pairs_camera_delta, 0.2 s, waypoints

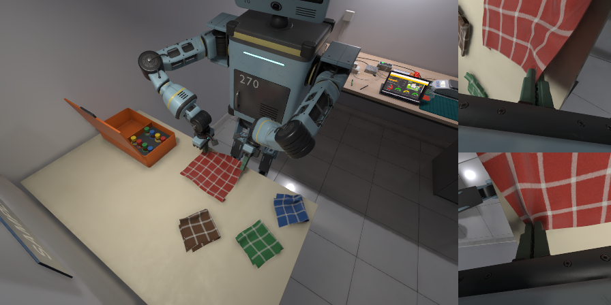R -121 -15 1064, 0 58 81, -54 68 -49, 2. L 65 73 1005, -38 89 25, 40 -8 91, 2. Base. Camera 831, 6 -67 -74

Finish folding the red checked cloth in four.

R: position x=+2 y=+0 z=+4 rotation rx=+1.0 ry=+0.5 rz=-0.4 grip=-2 | L: position x=+2 y=+0 z=+6 rotation rx=-0.9 ry=-0.5 rz=+0.4 grip=-2 | base forward=+0 left=+0 turn_left=+0.0
